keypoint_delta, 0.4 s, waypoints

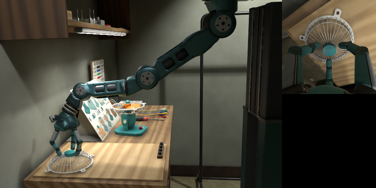R -302 426 1061, 1 100 -1, 90 0 43, 62, tips 0 -39 153, 34 20 152, -34 20 153. Base. Camera 495, -1 19 98, 100 3 0

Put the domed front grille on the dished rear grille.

R501503501495500498503501501t500500500i500500501m501500500
